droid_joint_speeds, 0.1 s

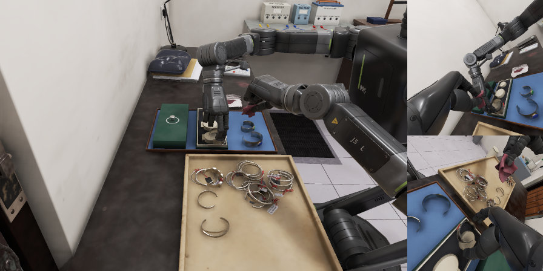R joints 94 20 -83 74 104 -74 -53, 546 -16 68, 9 -14 -99, -23 96 -16, 72, tips 15 3 125, 24 90 126, 7 91 125, -10 40 66, -22 39 60. L joints 72 63 -56 130 73 -34 14, 458 86 200, 33 -47 -82, -47 67 -58, 0, tips 16 -38 125, 16 -54 126, 6 -45 63, -10 -43 56, -22 -42 51. Torso joints 185. Base. Camera 601 750 543, -2 -83 -55, -100 0 2

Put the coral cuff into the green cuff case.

[0.04, -0.05, -0.05, 0.07, -0.09, -0.04, -0.05, 0.25, 0.000, 0.000, 0.000, 0.000, 0.000, 0.000, 0.000, 0.000, 0.000, 0.000, 0.000, 0.000, 0.000, 0.000, 0.000, 0.00, 0.00, 0.00, 0.00, 0.00, 0.00, 0.00, 1.00, 0.000, 0.000, 0.000, 0.000, 0.000, 0.000, 0.000, 0.000, 0.000, 0.000, 0.000, 0.000, 0.000, 0.000, 0.000, 0.000, 0.000, 0.000, 0.00]
